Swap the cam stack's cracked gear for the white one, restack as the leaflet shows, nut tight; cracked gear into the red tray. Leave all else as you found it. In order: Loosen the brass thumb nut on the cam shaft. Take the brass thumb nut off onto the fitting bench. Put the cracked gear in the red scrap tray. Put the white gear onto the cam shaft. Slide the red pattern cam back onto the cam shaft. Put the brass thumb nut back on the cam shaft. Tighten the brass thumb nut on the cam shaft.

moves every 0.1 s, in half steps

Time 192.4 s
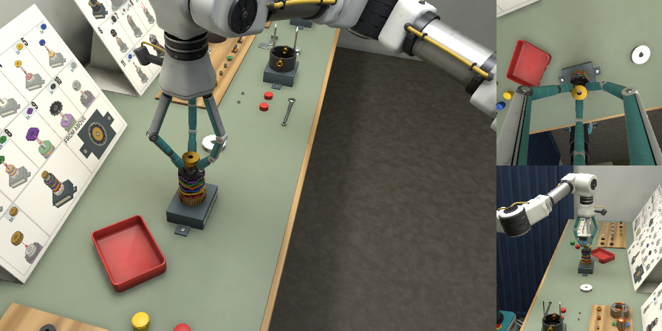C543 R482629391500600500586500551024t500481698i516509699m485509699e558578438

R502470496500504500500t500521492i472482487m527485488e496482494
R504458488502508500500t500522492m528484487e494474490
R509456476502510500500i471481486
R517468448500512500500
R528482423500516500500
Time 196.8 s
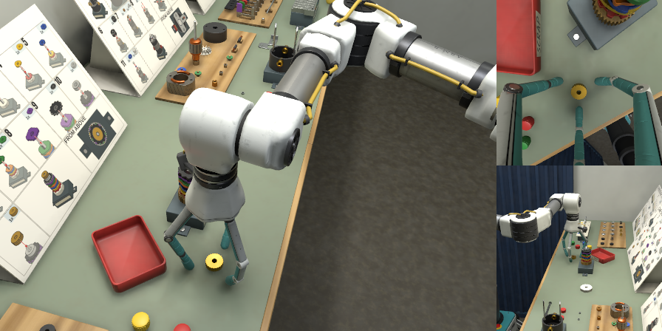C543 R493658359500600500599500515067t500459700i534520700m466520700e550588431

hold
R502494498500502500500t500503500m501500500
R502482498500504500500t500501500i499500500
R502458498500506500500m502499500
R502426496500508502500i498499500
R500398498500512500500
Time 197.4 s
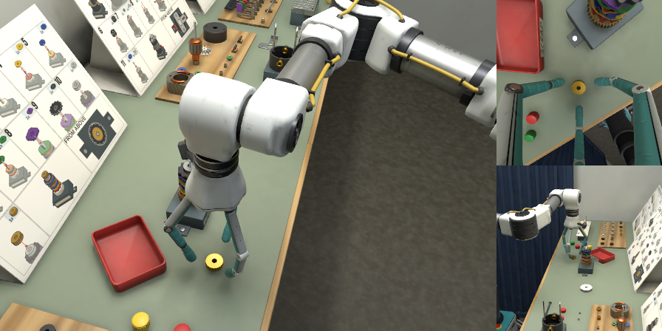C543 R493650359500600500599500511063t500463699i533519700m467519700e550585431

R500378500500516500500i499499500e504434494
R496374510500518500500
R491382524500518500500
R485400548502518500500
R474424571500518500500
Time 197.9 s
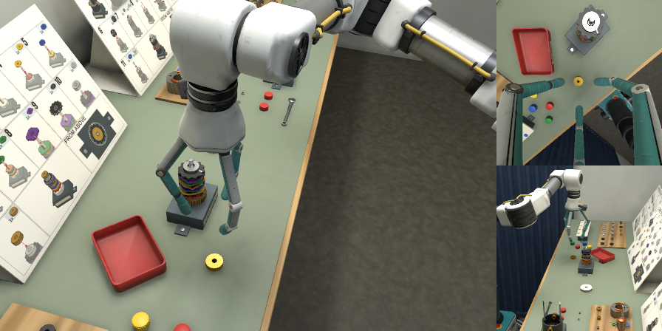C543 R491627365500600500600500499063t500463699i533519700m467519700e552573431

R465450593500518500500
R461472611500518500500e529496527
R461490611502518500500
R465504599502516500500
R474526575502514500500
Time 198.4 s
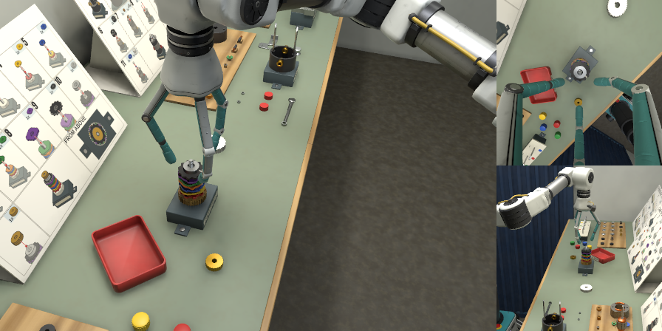C543 R483624386500600500599500486063t500463699i533519700m467519700e557571436

R483550550502514500500
R489574528502514500500
R496590512502514500500e506546514
R500594502500512500500e508544514
R502584500500510500500
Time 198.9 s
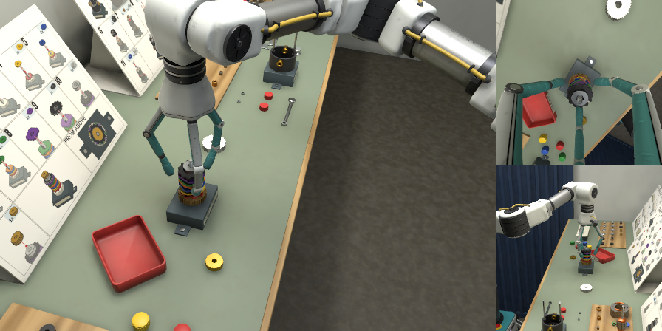C543 R481638391501600500597499478063t500463699i533519700m467519700e559579438

R502566498
R502550496
R500532496
hold
hold
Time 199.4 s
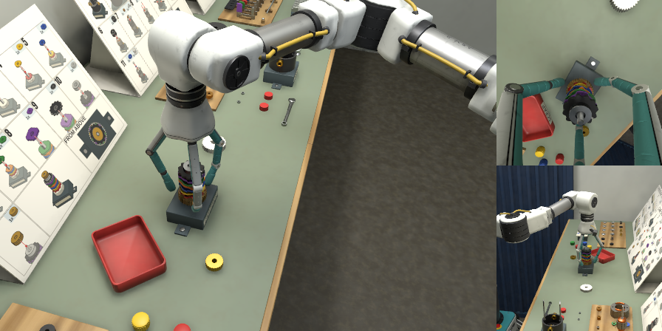C543 R481648391500600500597500475063t500463699i533519700m467519700e559584439

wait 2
R502498498t500506500i495497500m505497500
Rt500511500i490494500m510494500
Rt500503499i495497499m505497499
Rt500507498i489494497m511494497
Rt500513496i482490494m519490494
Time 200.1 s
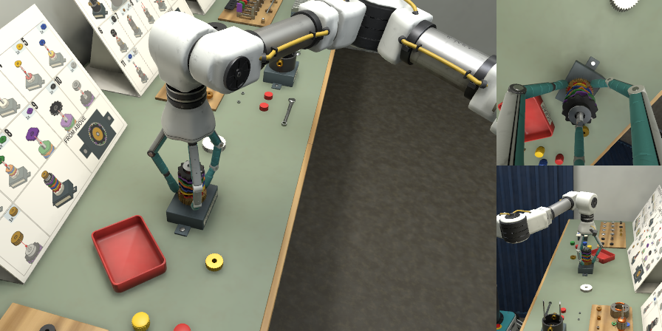C543 R481649391500600500597500475048t500470698i526515699m473515699e559584439

Rt500516496i479488493m522488493
R500492498t500514497
R502484496
R500472496
R502458496i479489494
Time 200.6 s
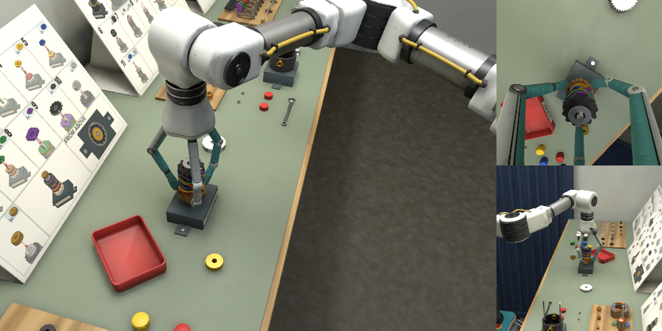C543 R481647391500600500597500475047t500471698i526514699m474515699e559583439

R500442498
R502428498
R500418498500502500500e498460492
R502414496e498454490
R500416496500504500500
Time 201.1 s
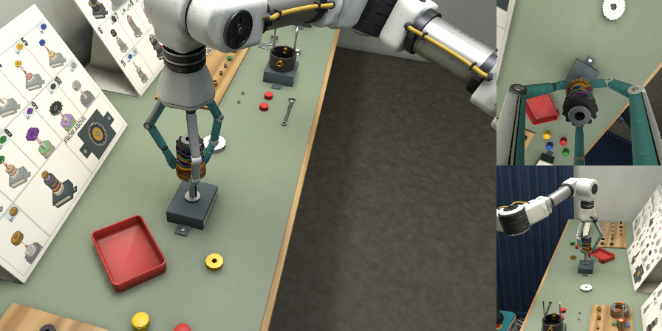C543 R481634391500600500597500475047t500472698i526515699m474515699e559577438

R498420494500506500500
R492432486500508500500
R481450473
R467468457500506500500
R450482441500508500500i479490494
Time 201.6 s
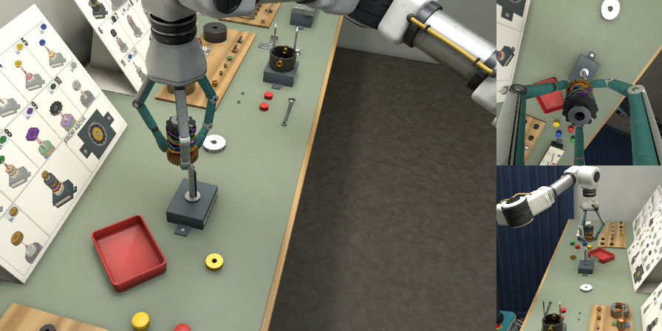C543 R477621387500600499595500470047t500472698i526515699m474515699e555570433

R436492426502510500500
R426496416502510500500e432490416
R425502412502510500500e433490408
R427506412500512500500
R434520420500512502500
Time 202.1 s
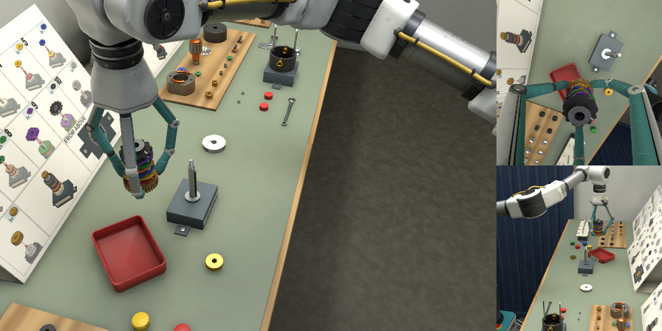C543 R463622370501600500593499463047t500472698i526515699m473515699e542568416

R444536434500512502500
R459558451500512502500
R473580467500510502500
R485592480500510502500e484550492
R494594490500510502500e492546504
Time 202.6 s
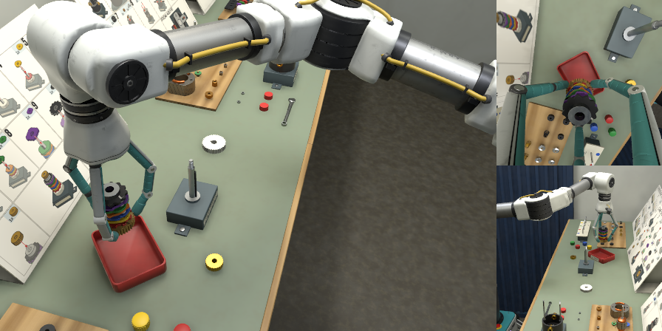C543 R455636362501600500590499456047t500472698i526515699m473515699e535575406

R498578494
R502558496500506500500
R502534498
R502518498
hold
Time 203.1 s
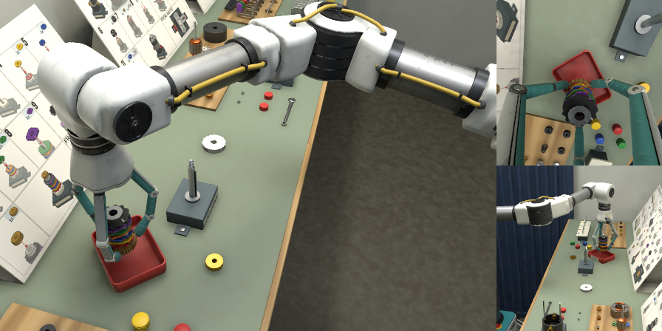C543 R455646361501600500588499453047t500472698i526515699m473515699e535580407

Ri479491494m522489494
hold
hold
R502504498
R500512500
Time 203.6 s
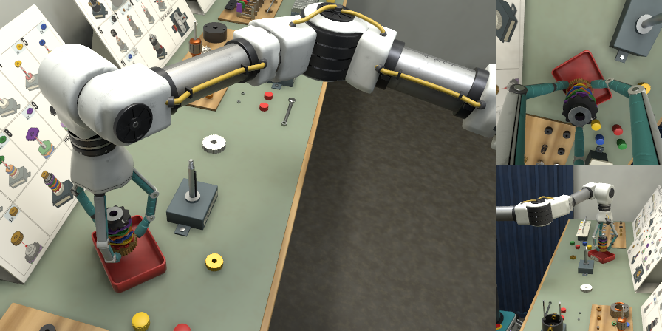C543 R455647361501600500588499453047t500472698i525516699m473515699e535581408

R500528500500502500500
R498540500i479490494m523490493
R500542500
R500536500
R502526498
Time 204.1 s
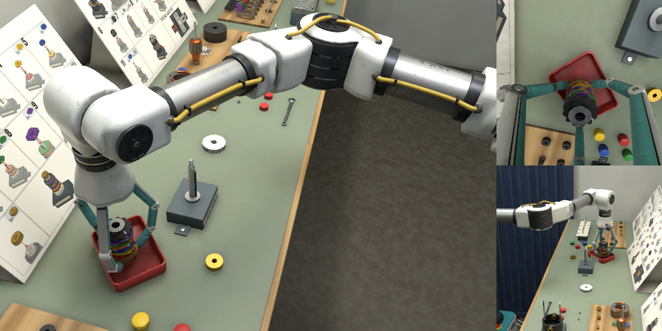C543 R454655362501600500588499452047t500472698i526516699m474516699e534585408

R502518496
R502510496
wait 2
R502500498t500509498i484492496m517492496
Rt500503499i494497499m506497499
Rt500499500i501500500m499500500
Rt500499500i501501500m499501500
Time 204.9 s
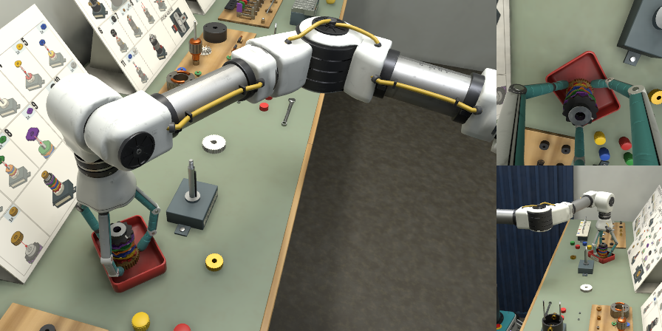C543 R455657362501600499588499452049t500470698i527516699m472516699e534587408

Rt500499500i502501500m499501500
Rt500498500i502502500m498501500
Ri503502500m498502500
hold
R502498498i503502500
R504488496i503502500
R504474496502500502500i504502501
R504456494i503502501e504474500
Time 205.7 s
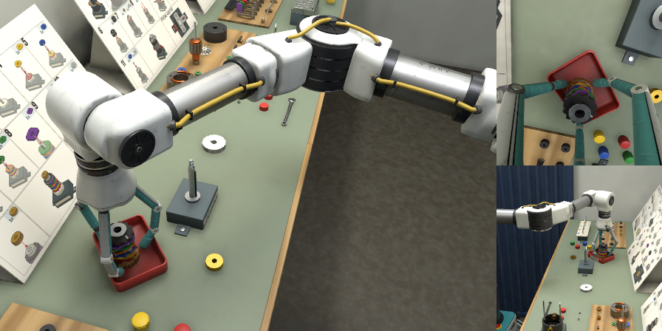C543 R455655362500600500588500452056t500468698i531518699m470518699e534586408

R504442494500502502500t500499500i501500500m500499500
R504422494500510500500t500498501i499499500
R502404496500518500500t500498501
R502390498500522500500
R502386498500524500500t500499500e501440480
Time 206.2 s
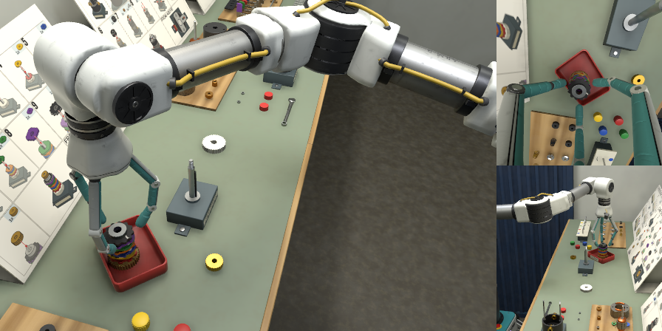C543 R455640361500600500584500445057t500466699i530518699m470517699e535578407

R506396506500526500500
R510414514500528500500
R519440533500534500500
R527464549500540500500
R534482565500546500500
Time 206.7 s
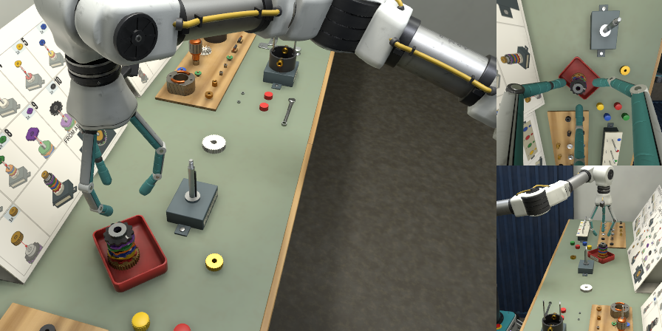C543 R458624367499600500567500426057t500465699i530517699m470517699e538569409

R538492573500548498500
R538496577500548498500e540494559
R538498577500548498500e544496559
R540496577500548500500
R540496577502548500500
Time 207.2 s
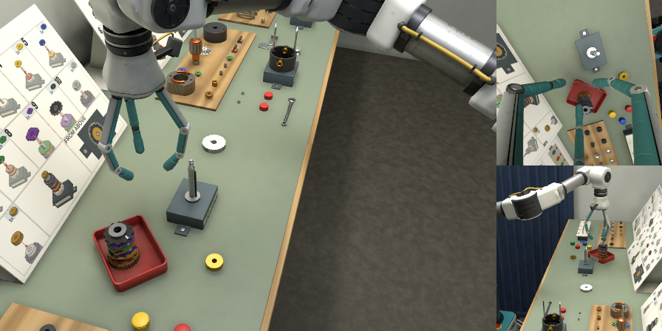C543 R464623382500600500541500409057t500465699i530517699m470517699e546568422

R540498577502548500500
R540498577500550498500
R540498577500550498500
R540498577500550500500e549502547
R540498575500548500500e551500545
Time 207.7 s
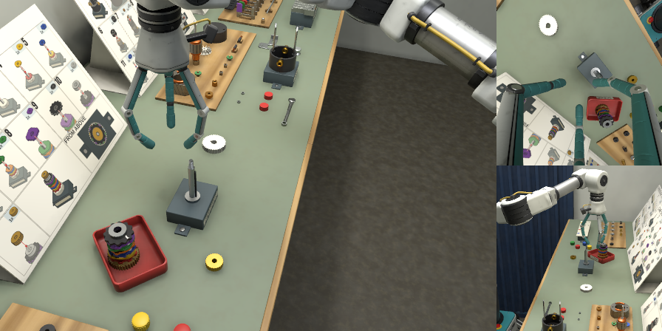C543 R473623401500600500503500400057t500465699i530517699m470517699e556569433

R540498575500548500500
R540498577500548500500
R540498577500548500500
R540496577500548500500
R540496575500548498500
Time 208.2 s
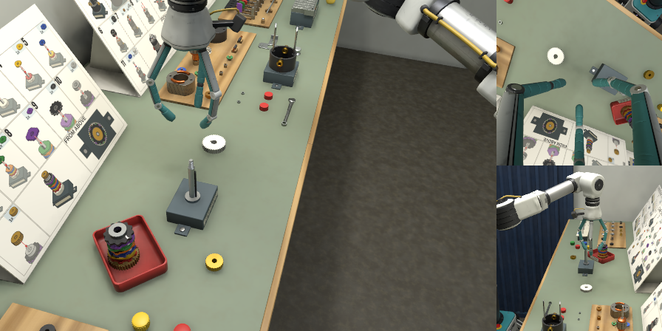C543 R480623417499600499469499405057t500465699i530517699m470517699e567569442

R538500573500550498500e541500527
R536506571502550498500
R532514563502548500500
R528520555502548500500
R523532545500548500500
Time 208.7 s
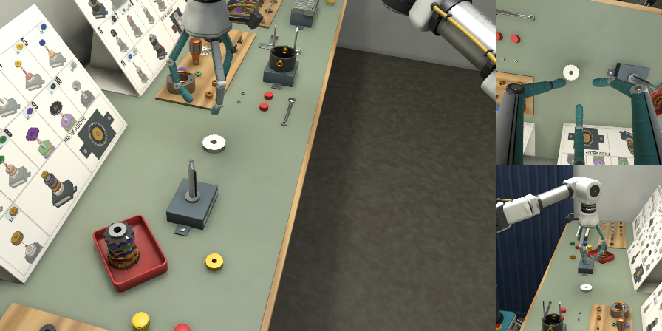C543 R487626431500600500438500421057t500465699i530517699m470517699e575570448

R519544537500548500500
R515556526500548500500
R512564516500550500500
R508574508500550500500e510528510
R504576502500548500500e508528508
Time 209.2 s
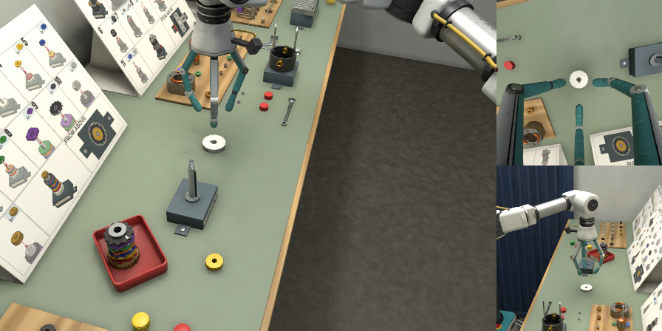C543 R489637436500600500417500444057t500465699i530517699m470517699e579575451

R502568498500540500500e506526506
R502552496500530500500e502522504
R500530498
R500512498502508500500
hold
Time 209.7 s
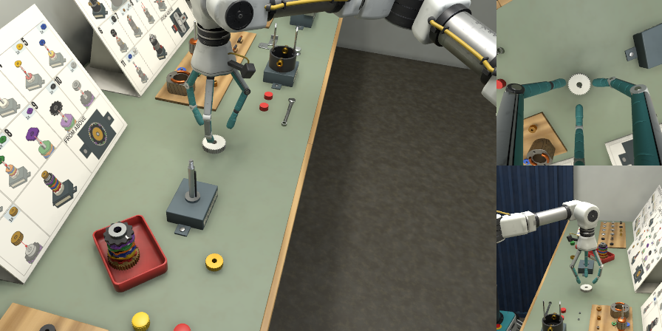C543 R489648437500600500407500462057t500465699i530517699m470517699e580579452

R502498496
hold
hold
R504510498t500497500i502501500m498501500
R504522498
R504540498i502501500
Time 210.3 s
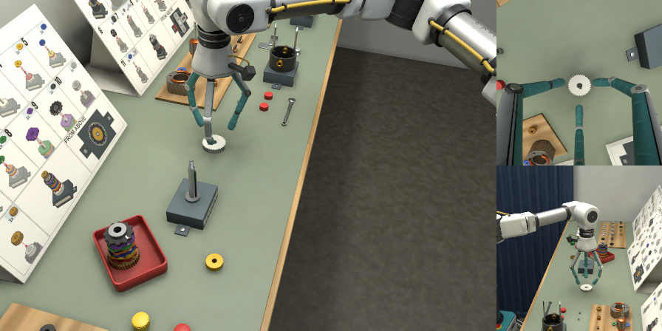C543 R489649436500600500407500462060t500463699i531518699m469518699e580580452

R504548496
R502546496
R502534496
R502520498
hold
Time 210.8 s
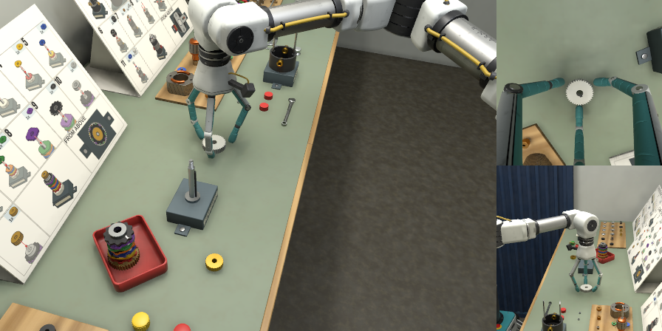C543 R489658436500600500407500462062t500462699i532519699m468518699e580583453

hold
hold
Rt500505500i496497500m504498500
R502498498500500500500t500511500i491495500m509495500
R502488498500496500500t500504499i494497499m505497499
